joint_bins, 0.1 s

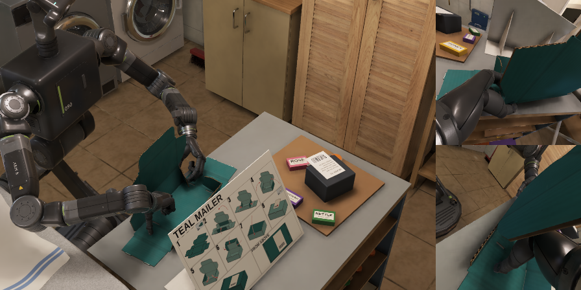R joints 53 39 -50 87 91 -77 -63, 480 -150 875, 8 3 -100, -9 100 2, 96, tips 16 -10 123, 24 104 125, 6 104 125, -10 40 66, -21 39 59. L joints 23 35 -36 109 56 -39 54, 459 34 895, -5 -85 -53, -100 6 0, 33, tips 15 -23 125, 23 -75 125, 7 -68 126, -10 -40 67, -22 -39 60. Torso joints 303. Base. Camera 1258 -1154 2279, -37 66 -66, 88 48 -1

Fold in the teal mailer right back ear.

128 128 128 128 128 128 128 225 128 128 128 128 128 128 128 128 128 128 128 128 128 128 128 128 127 128 129 126 128 129 68 129 122 127 128 131 128 128 122 127 128 128 127 128 128 128 128 128 128 128
